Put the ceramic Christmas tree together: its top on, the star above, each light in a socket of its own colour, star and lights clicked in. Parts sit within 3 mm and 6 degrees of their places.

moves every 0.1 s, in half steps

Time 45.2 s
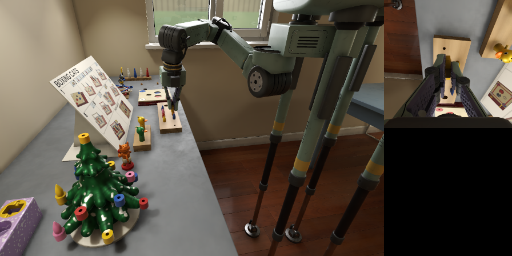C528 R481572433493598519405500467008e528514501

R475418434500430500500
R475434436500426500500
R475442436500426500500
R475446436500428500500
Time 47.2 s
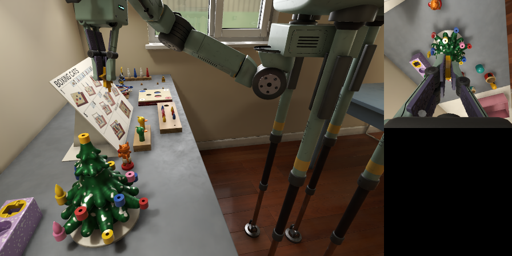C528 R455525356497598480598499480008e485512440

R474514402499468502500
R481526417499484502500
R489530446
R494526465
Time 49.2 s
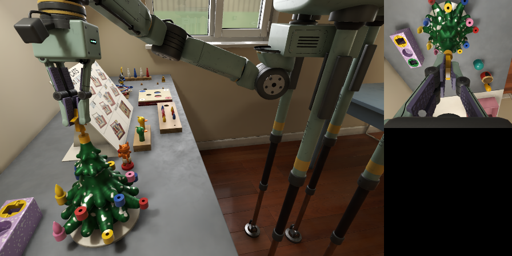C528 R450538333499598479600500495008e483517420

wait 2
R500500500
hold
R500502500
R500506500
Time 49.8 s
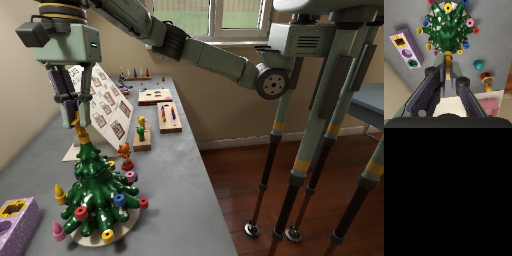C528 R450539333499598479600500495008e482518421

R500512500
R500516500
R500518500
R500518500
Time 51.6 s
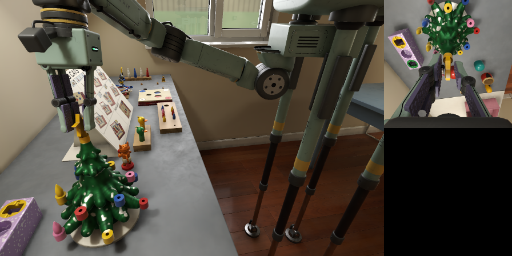C528 R450541333499598479600500495021e482519421

R501484514
R502466533
R504452559
R508448582503498499500e507484554
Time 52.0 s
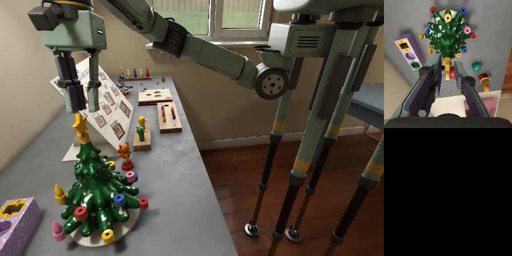C528 R451534341499598479600500495021e483516426

R511462609507496499500e507492575
R515478631510494499500e517486603
R519500640513492498500e528482616
R523516645516492500500e534488617
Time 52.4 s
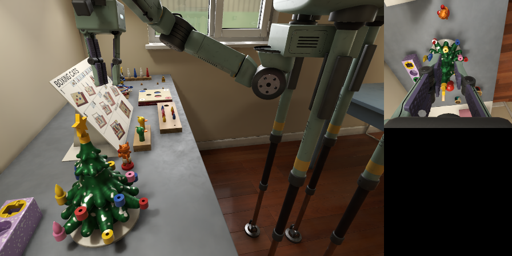C528 R454530368499599486600501499021e486513446

R524530643519490499500e544488615
R524536640519490499500e547496610
R524544640517490498500e553502607
R523548633517490498500e562500600
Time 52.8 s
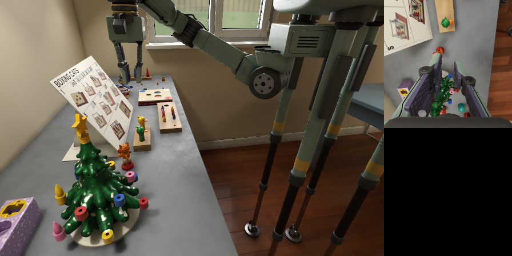C528 R459538397499600497600501506021e496513469

R523554633519490499500e566504593
R525558634518490501500e578496590
R521564628516492500500e579504582
R522570626518492501500
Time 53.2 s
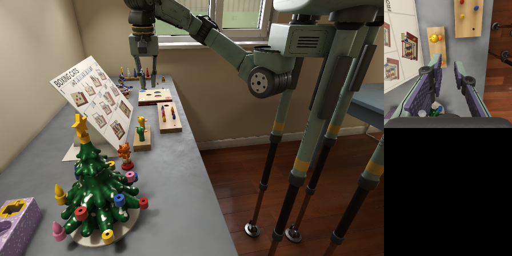C528 R464551424498600510599500513021e512513488

R522578623518492501500e579516568
R519580615515492501500e581510560
R518584601512492502500e572522553
R515586586509494500500
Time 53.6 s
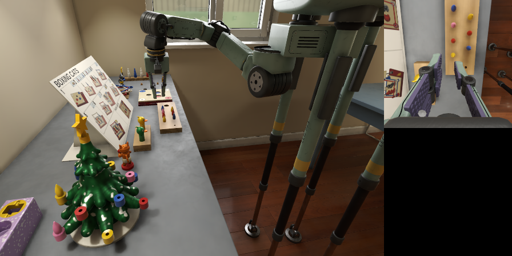C528 R468568447496598519598500519021e528517502

R510584565
R508574543
R505558521
R501542510
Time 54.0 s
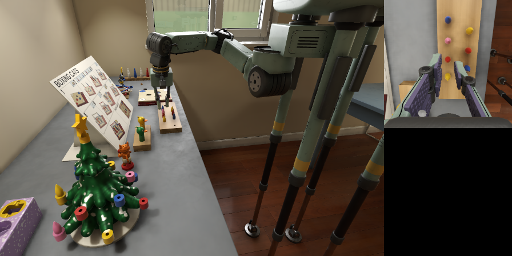C528 R469582455497598520598500519021e534525508

R501522503
hold
hold
hold
R498512499
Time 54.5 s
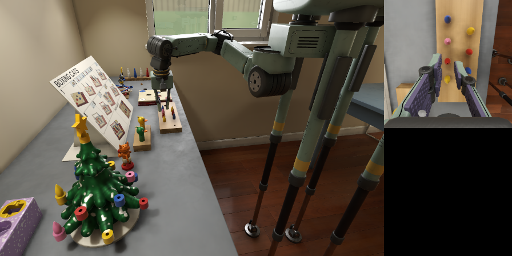C528 R470584455496598520598500519021e534527508

R498524499
R500532500
R500532500
R500530500
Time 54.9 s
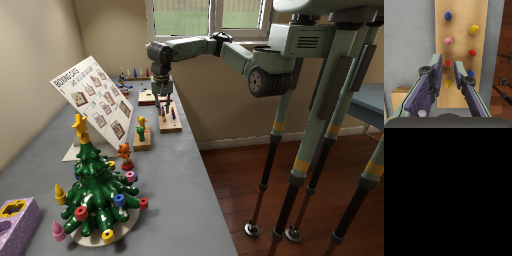C528 R469590455497598520598499519021e534529508

R500524500
R500514500
hold
R500500500
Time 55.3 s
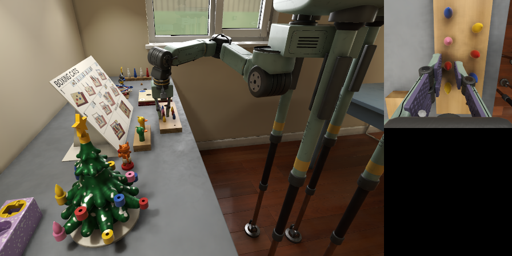C528 R469593455497598521598499519021e533531509

hold
R500500500499500502479
hold
hold
hold
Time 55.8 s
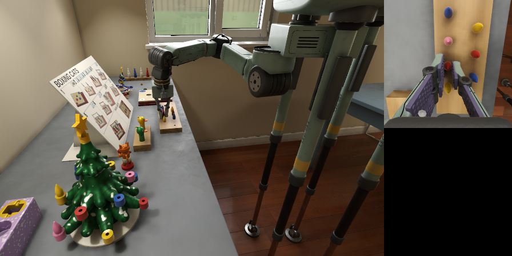C528 R469593455496598520598500519013e534531509

hold
hold
hold
hold
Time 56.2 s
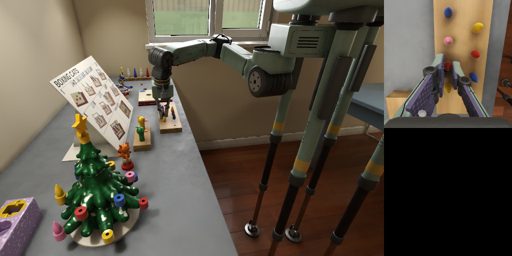C528 R469593455496598520598500519012e534531509

R500478500
R499452497
R500424484
R501408464
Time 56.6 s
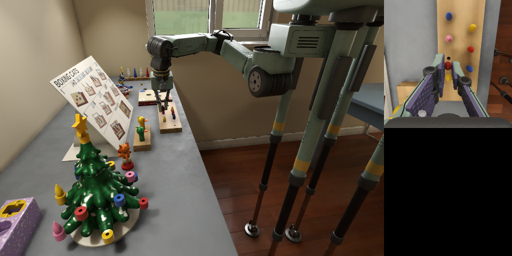C528 R469582453495598520598501519012e534527508

R502402433501496498500
R504408404501494498500
R507420383500492500500
R510432373500492500500
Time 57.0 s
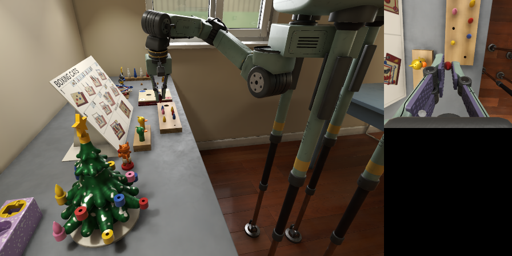C528 R471563432495598520597500524012e523514498

R513442368498490499500
R512450365497490501500
R513454359497490501500
R510460360499490502500e429470395
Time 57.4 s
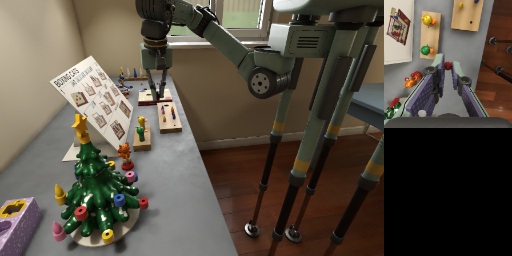C528 R473552404493598519595501530012e509504480

R508464356498488499500e419496385
R505472361498488499500e430502382
R502476358498490499500
R500478354499490502500
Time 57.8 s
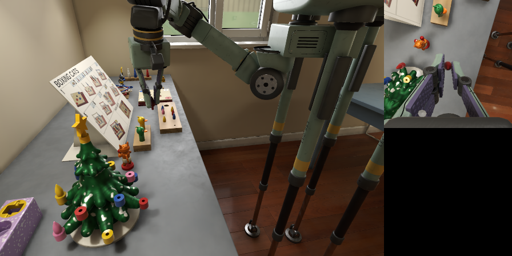C528 R474547378493598519593500537012e495502454

R493484355499488502500
R485490357499488502500
R477498355499490502500
R469508356499490502500
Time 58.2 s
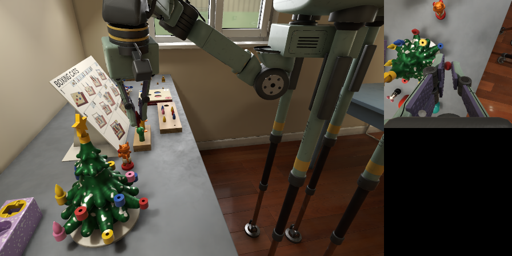C528 R471544344492598519590499544012e490501424

R457520362497490501500
R446532370497492501500
R434548391498494504500
R431560414
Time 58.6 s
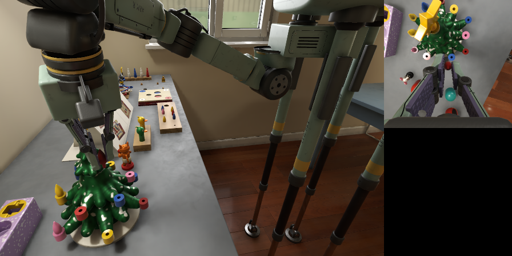C528 R460552319491598518587499549012e492510394

R433568447
R443566476
R459556496
R476542507
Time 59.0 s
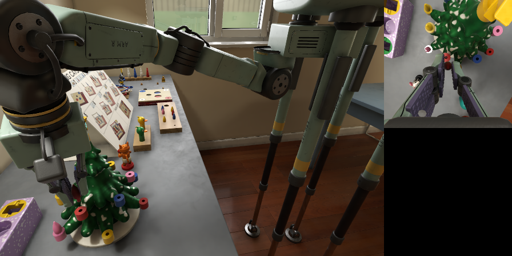C528 R451564313490598518587500549012e494519384

R486524508
hold
hold
hold
R500508500e501494498
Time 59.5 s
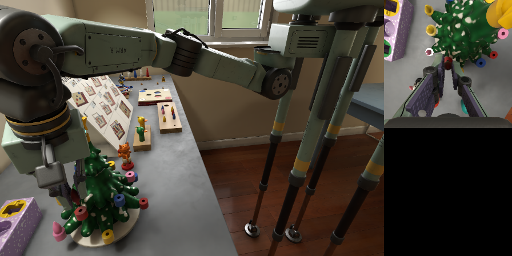C528 R450566314490598517587500549012e492520385

R500516500
R501518498
R500518500
R500516500
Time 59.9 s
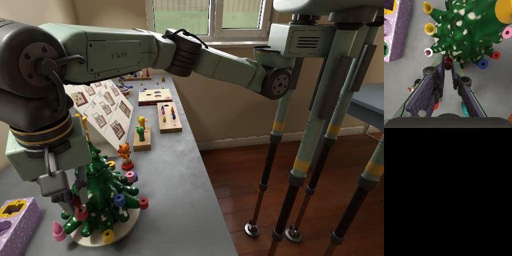C528 R450569314490598517587500549012e492520385

R500514500
R500508500
R500504500
hold
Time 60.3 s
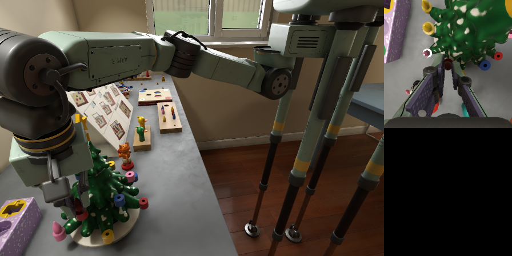C528 R450571314490598517587500549012e491521386

R500500500
R500500500
R500506500
R500512500
R500516500
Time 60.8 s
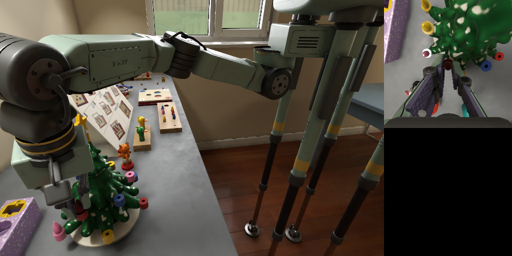C528 R450572314489598517587501549012e491521386

R500514500
R500516500
R500514500
R500506500
R500500500
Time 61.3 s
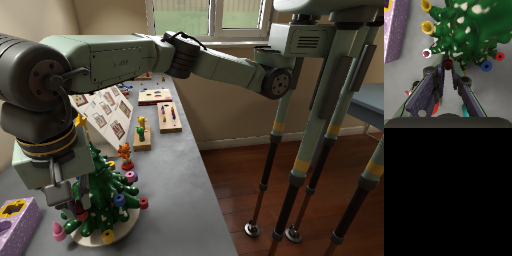C528 R450573314489598517587501549012e491522386

R500498500
hold
hold
R500498500501500498510
hold
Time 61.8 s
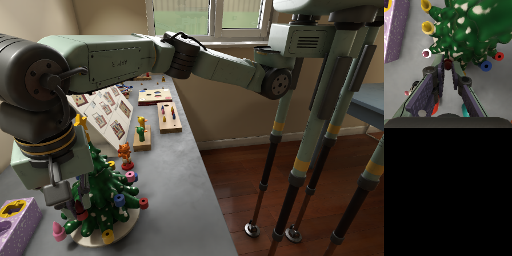C528 R450572314490598518587500549013e491522386

hold
hold
hold
hold
R504482493
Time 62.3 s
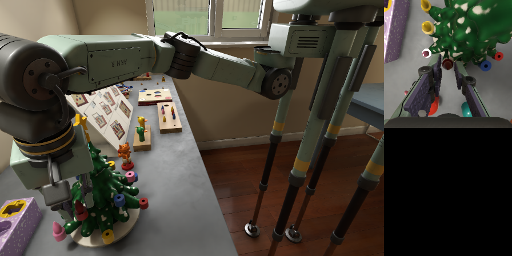C528 R450572314490598518587500549022e491522386

R509460487
R522434485
R535420494
R552418526500498500500
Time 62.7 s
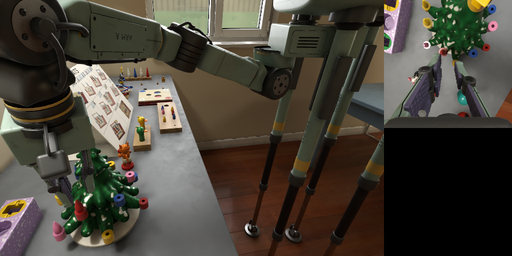C528 R455558312490598518587500549022e495517383

R562424561500496500500
R563436598500496500500
R557454617500496500500
R546474630501496498500
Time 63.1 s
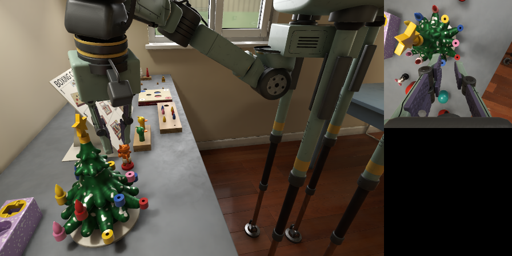C528 R468546332488598517585502552022e491504405

R538486639502494496500e482492643
R527496642502494496500e484512642
R518504642502494496500
R513510644502494496500
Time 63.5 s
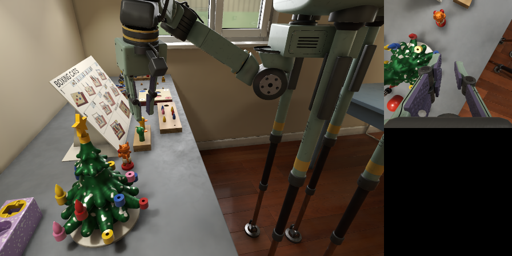C528 R473546361488598516583501556022e489503436

R509514642501494498500
R504522643501494498500
R499526643501494498500e545524634
R496532641504494497500e554528630
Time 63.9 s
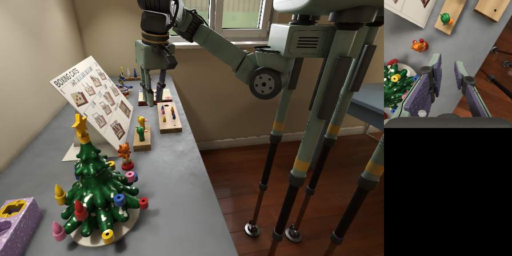C528 R474550390487598515580501560022e496507465

R495536639503494499500
R492542639501494498500
R493546635501494498500e578544608
R493554633503494499500e599518598
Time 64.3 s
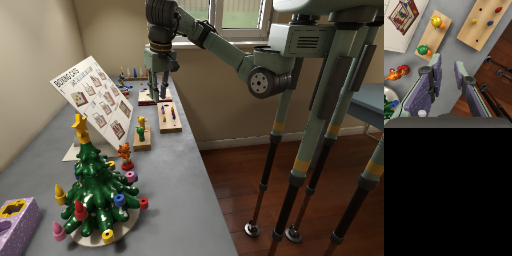C528 R472559418487598515577501564022e510517489

R494560629e605514587
R496566616500496500500
R497572597
R501572569
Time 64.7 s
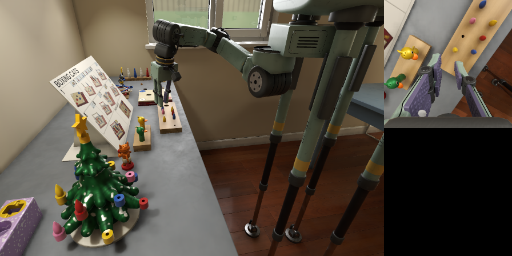C528 R471573441486598515575501566022e529524505

R501566544
R501556523
R500540512
R501522503
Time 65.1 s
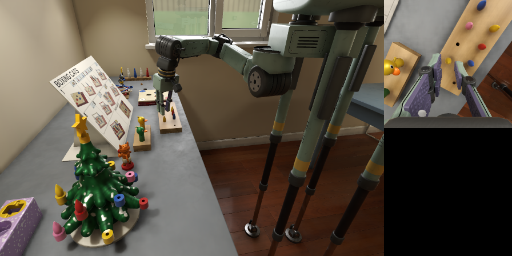C528 R472584446486598515575500566022e534531509

hold
hold
hold
R500510500
R499524502503500499500
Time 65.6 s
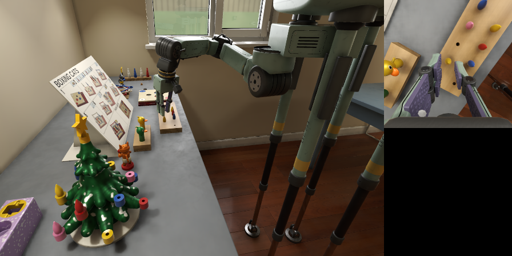C528 R472585446486598515575501566022e534532509

R500532500
R500532500500500500500
R502528501
R502524501
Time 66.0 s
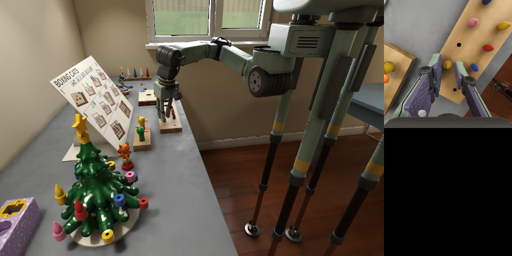C528 R472591446486598516576500566022e533534509

R500514500
hold
hold
hold
R500500500500500500478
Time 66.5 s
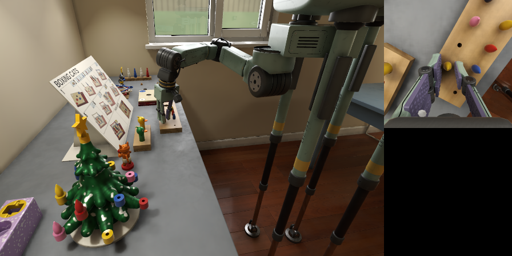C528 R472593446486598516575500566022e533535509

hold
hold
hold
hold
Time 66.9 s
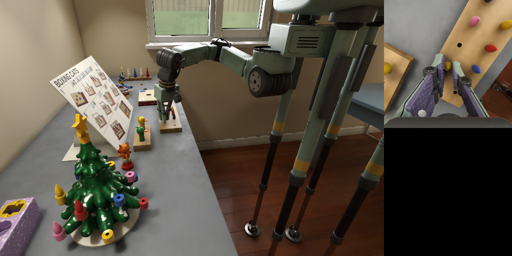C528 R472593446486598516576500566012e533535509

hold
hold
hold
R500480500
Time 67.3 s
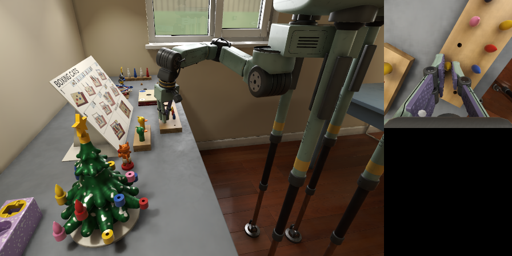C528 R472593446487598516575500566011e533535509

R499456497
R500430487
R500416470
R500410441
